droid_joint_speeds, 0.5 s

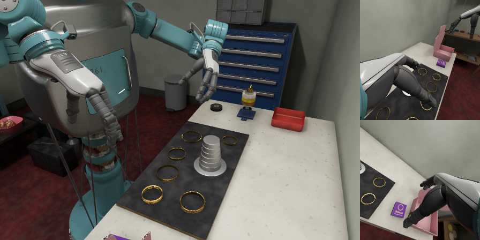R joints 96 73 -65 123 74 -85 48, 469 -319 308, 0 0 -100, 100 0 0, 96, tips 15 -12 123, 21 106 124, 4 106 125. L joints 61 38 -45 111 83 -67 43, 457 40 245, -38 -59 -72, -87 50 5, 96, tips 15 12 123, 21 -106 124, 4 -106 125. Torso joints 299. Base. Camera 814 -545 541, -48 71 -50, 83 55 -2

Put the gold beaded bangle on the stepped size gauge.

[0.00, 0.00, 0.00, 0.00, 0.00, 0.00, 0.00, 0.00, 0.000, 0.000, 0.000, 0.000, 0.000, 0.000, 0.000, 0.000, 0.000, -0.83, 0.06, 0.57, 0.17, 0.09, 0.31, -0.30, 0.00, 0.000, 0.000, 0.000, 0.000, 0.000, 0.000, 0.000, 0.000, 0.000, -0.001, 0.000, 0.000, 0.000]
